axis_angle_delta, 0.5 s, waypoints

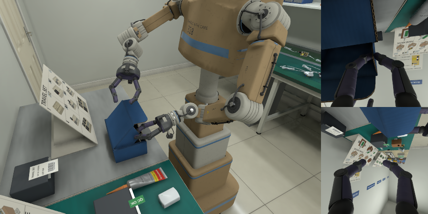R 502 131 1102, 44 71 -54, -87 48 -8, 40, tips 0 -29 146, 0 28 147. L 480 182 956, 97 -5 -24, 8 99 11, 0, tips 0 5 145, 0 -8 146. Base. Camera 632 740 1480, -35 -75 -56, -90 43 -1

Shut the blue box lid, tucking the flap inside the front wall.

right position: -2.9 -4.5 -5.7; rotation: -0.63 0.25 0.74 30.1; gripper: 4.0; thumb: 0.0 0.0 0.0; index: 0.0 0.1 0.0
left position: 0.0 -0.1 0.0; rotation: 0.87 0.07 -0.49 0.4; gripper: 0.0; thumb: 0.0 -1.4 -0.7; index: 0.0 2.5 -1.4
base: 0.0 0.0 0.0
